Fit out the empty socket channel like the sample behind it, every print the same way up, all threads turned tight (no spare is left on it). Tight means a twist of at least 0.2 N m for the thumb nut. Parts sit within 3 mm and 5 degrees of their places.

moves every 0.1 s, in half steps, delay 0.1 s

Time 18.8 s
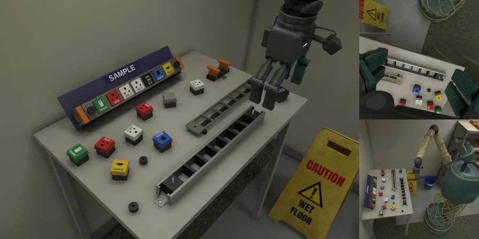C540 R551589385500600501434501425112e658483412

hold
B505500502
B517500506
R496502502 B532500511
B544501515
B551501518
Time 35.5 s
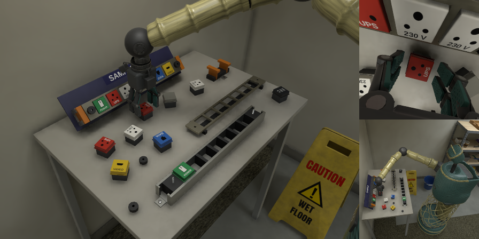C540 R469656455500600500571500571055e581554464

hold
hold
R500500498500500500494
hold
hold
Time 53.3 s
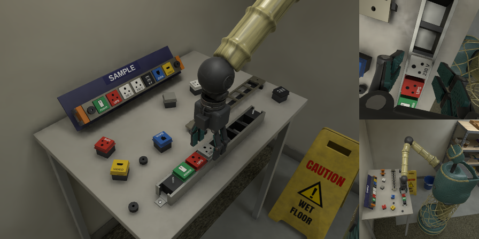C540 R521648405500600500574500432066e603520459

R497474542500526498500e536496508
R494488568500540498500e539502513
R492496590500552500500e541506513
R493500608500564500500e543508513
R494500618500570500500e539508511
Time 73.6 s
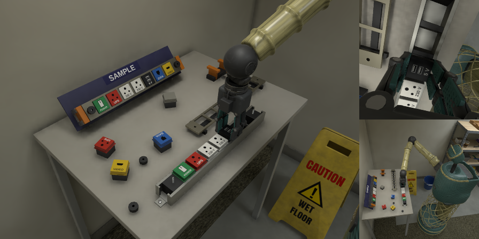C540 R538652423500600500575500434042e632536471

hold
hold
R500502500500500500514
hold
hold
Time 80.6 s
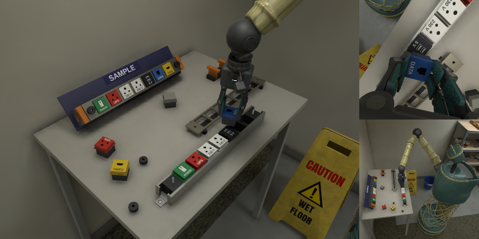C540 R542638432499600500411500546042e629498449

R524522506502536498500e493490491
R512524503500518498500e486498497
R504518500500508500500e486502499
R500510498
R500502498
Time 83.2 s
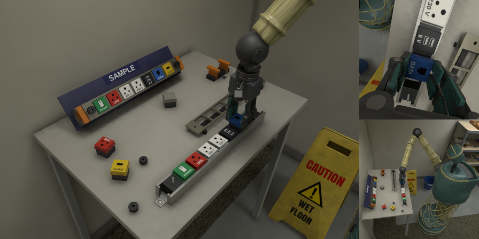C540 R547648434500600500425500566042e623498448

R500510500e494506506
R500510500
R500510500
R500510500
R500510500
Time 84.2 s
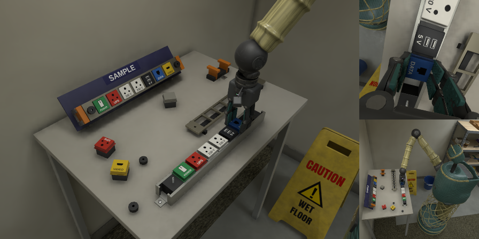C540 R547652433500600501425499566042e618499449

R500500500500500500500
hold
hold
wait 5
R500500500500500500514
hold
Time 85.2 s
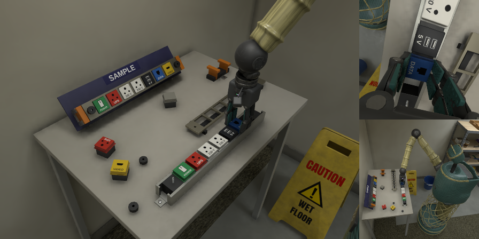C540 R547652433500600501425499566042e619499449

hold
hold
R500498498
R500494498
R498486500498500500510
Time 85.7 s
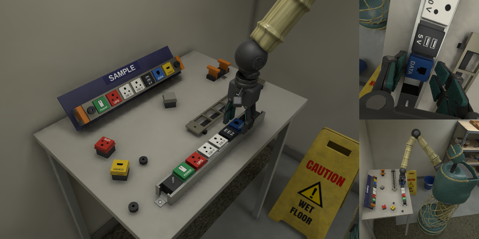C540 R547652433500600501425499566056e619499449

R494470498498496500500
R488458493500492500500e524490494
R471464484500480500500e504496498
R450478475500464500500e478508505
R426492465500446500500e447520507
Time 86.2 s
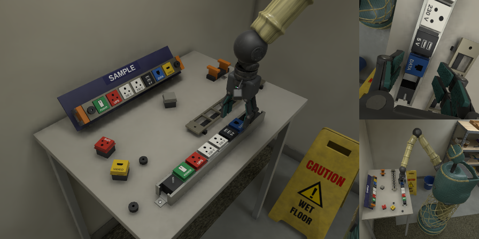C540 R543644431500600500418500557066e621498448

R409498456500432500500e427530509
R395500447500422500500e415536508
R388500443500418502500e408540504
R384500442500416502500e408544502
R383498444500414502500e408546498
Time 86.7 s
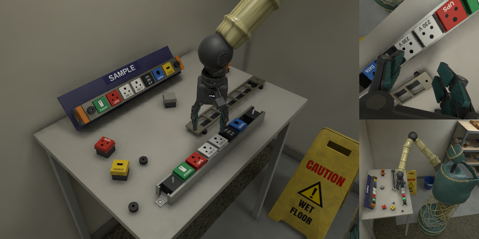C540 R516644418501600500400501492066e597508450

R383500444498414502500e408548494
R384500442498414502500e409550488
R384500442500414502500e409552484
R384500442500414504500e411554480
R387500445498418504500e415552476
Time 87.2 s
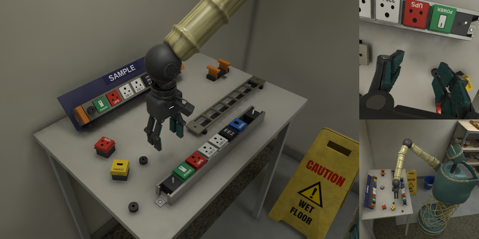C540 R484644402501600500437501422066e572521446

R395502449498422502500e419554475
R413508458500436502500e433546476
R434514468500450502500e447538479
R457516481500468502500e467528486
R477514490500484502500e480518493
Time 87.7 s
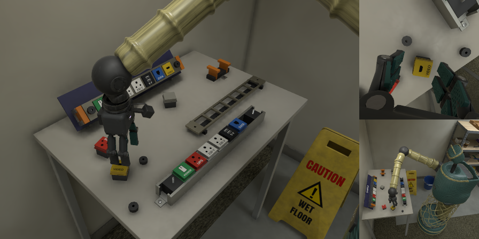C540 R461646391501600500492500400066e555533440

R490508495500494502500e492508497
R498502498500498502500e498502500
Re502500502
hold
hold
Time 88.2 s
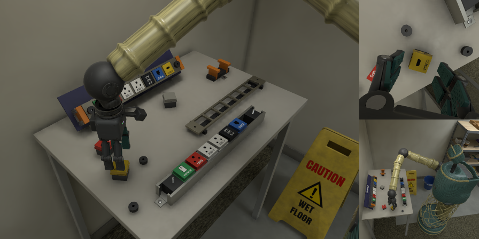C540 R459647390500600500497500400066e554534439

hold
hold
R502500500
hold
R500500500
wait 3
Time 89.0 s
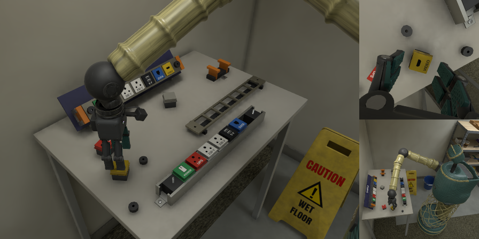C540 R459648390500600500497500400066e554534440

R500504500
R500512498
R500520496500502500500
R500528496
R498532498502502500500e490518499
R498526498
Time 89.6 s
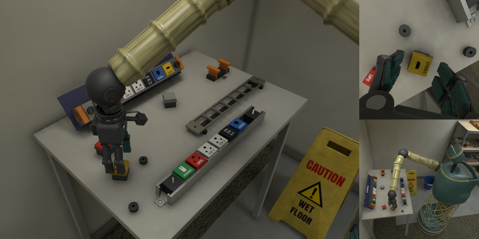C540 R459653389500600500496500400066e552537439

R500518498500502500500
hold
R502502500
R500500500500500500472
hold
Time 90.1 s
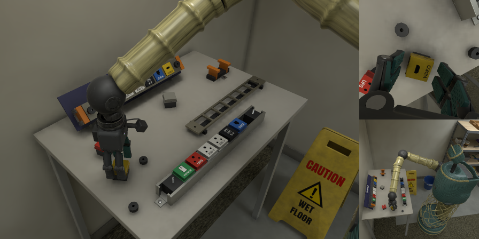C540 R459656389500600500495500400066e551538439

hold
hold
hold
R500500500500500500494
hold
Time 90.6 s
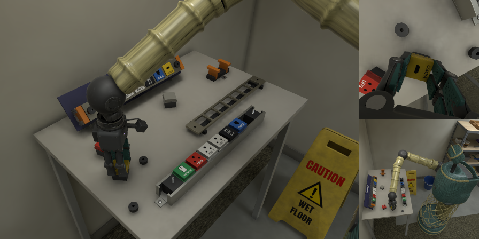C540 R459656389500600500495500400042e551538439

hold
R500494500
R500484500
R500464500
R502446500
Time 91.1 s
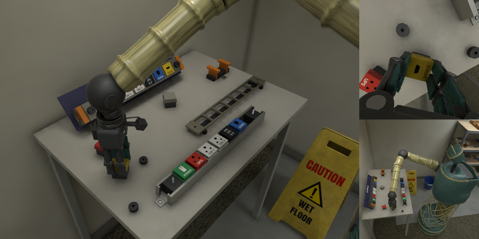C540 R459652389500600500495500400042e552536439

R506434502500498500500e526468506
R514436507500496500500e531472512
R531452516500492500500e541476521
R548470525500486500500e552480531
R570486539500480500500e567484542
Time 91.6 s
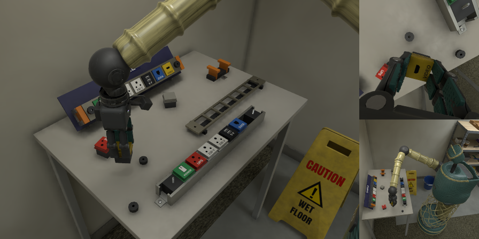C540 R465639393500600500501500400042e562529443

R587494550500478500500e581490551
R599500555500474498500e593496556
R605500557500472498500e601500557
R606500559500472498500e609502555
R608500559500472500500e613504549
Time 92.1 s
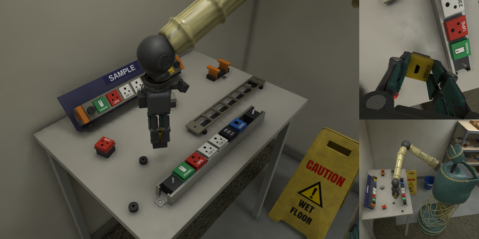C540 R492638408499600500525500403042e588527458

R606498559500472500500e617508546
R608498559500472498500e620512540
R608500561500470498500e624516534
R606500559500470498500e628524530
R606500559500472498500e631528525
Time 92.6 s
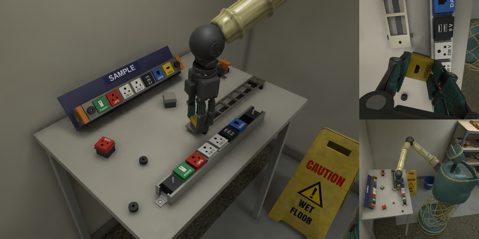C540 R521638424499600500550500414042e623532468

R606500559500472498500e635534519
R604498559500472498500e636538511
R601500557502474498500e632546505
R585502548502476498500
R570504539502480498500
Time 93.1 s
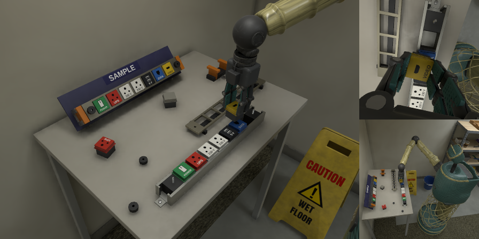C540 R548638439499600500570500429042e658543471

R548512527500486498500
R529520518500492498500
R513522509
R504518504
R500510500
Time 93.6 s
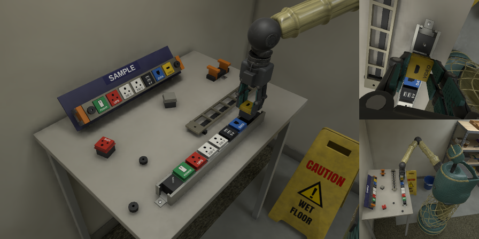C540 R556643443500600500575500434042e667548470

hold
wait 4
R498498498
hold
hold
hold
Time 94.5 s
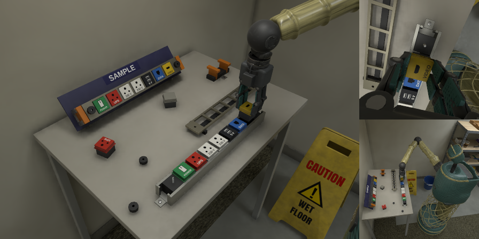C540 R556643443500600500575500434042e667548471

R500500498
R498506498
R498510496
R498508496
R498504498
R500506500
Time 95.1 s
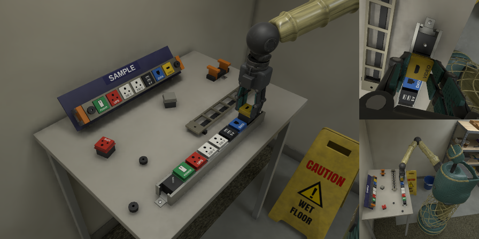C540 R555645443500600500575500434042e666548471

R500508500
R500510498
R500510498
R498510500
R498508500e502512504
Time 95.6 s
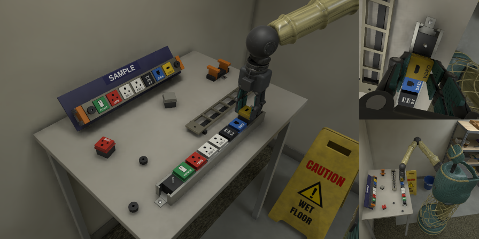C540 R556648443500600500575500434042e665549471

R500508500e500510502
R500510500
R498510498
R498510498
R500510500
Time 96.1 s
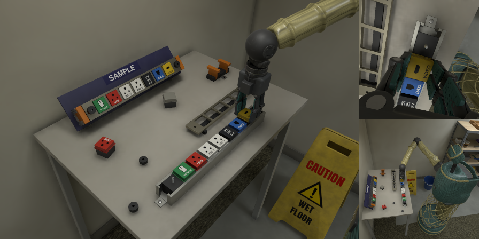C540 R555650443500600500575500434042e664550472

R500510500500500502500
R500510500
R498510500
R498506498
hold
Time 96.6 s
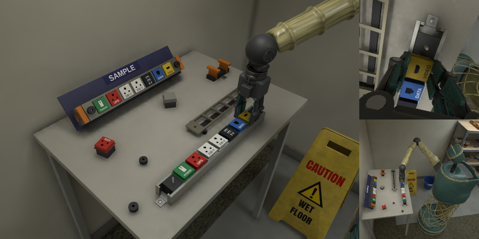C540 R556653443500600500575500434042e664550472

hold
R500500500500500500500
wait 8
R500500500500500500514
hold
hold
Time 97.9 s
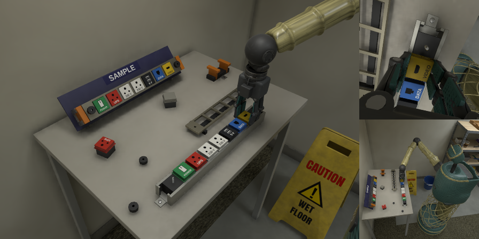C540 R556653443500600500575500434054e664551472

hold
R498496498
R498492498
R498482500500500500522
R498464506
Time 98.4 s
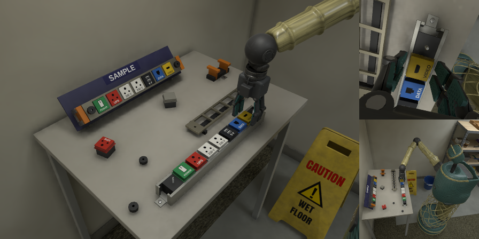C540 R555652443500600500575500434056e664550472

R495456516
R490466533
R482482557
R475492581e494506504
R471498600
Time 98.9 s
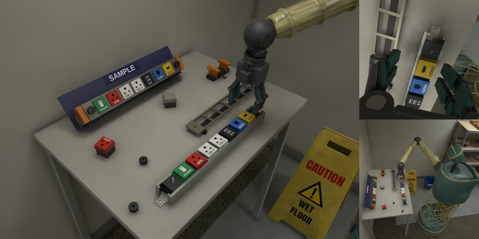C540 R552644453500600500575500434078e665549471

R469502612
R464500618
R464498618e466496506
R464500620e461502508
R464500622e453504509
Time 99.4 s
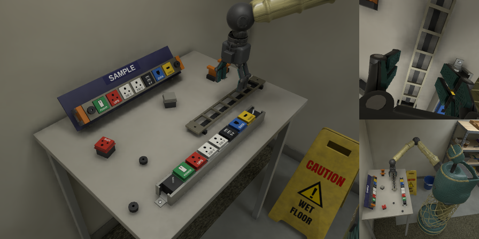C540 R543644487500600499575499434078e656548473

R464500618
R465500612
R469500600502500502500
R477502583
R484504561e468512504
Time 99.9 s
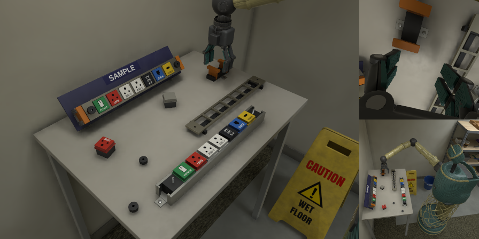C540 R535644514500600499575499434078e642549475

R488504535e480510503
R493504516e488504501
Re496502502
hold
R500500498
